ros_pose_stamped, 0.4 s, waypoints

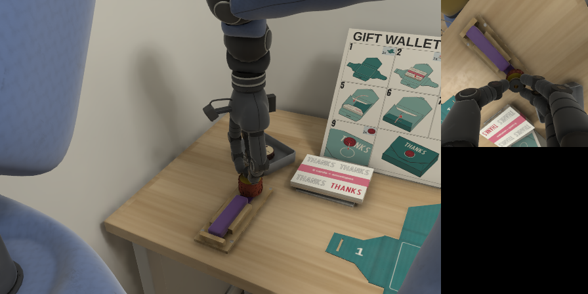R 560 197 73, -1 0 -100, 56 83 0, 20, tips 0 -21 176, 15 20 177, -15 22 178. Camera 33 -228 553, 61 58 -53, 66 -75 -6
pose: {position: {x: 0.5600, y: 0.1969, z: 0.0727}, orientation: {x: -0.292, y: -0.957, z: 0.001, w: 0.003}}
gripper: {position: 0.0196}
thumb: {thumb_x: 0.0000, thumb_y: -0.0212, thumb_z: 0.1762}
index: {index_x: 0.0152, index_y: 0.0200, index_z: 0.1771}
middle: {middle_x: -0.0152, middle_y: 0.0217, middle_z: 0.1776}

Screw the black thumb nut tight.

pose: {position: {x: 0.5609, y: 0.1974, z: 0.0728}, orientation: {x: -0.103, y: -0.995, z: 0.001, w: 0.003}}
gripper: {position: 0.0330}
thumb: {thumb_x: 0.0000, thumb_y: -0.0280, thumb_z: 0.1762}
index: {index_x: 0.0152, index_y: 0.0267, index_z: 0.1772}
middle: {middle_x: -0.0152, middle_y: 0.0285, middle_z: 0.1777}
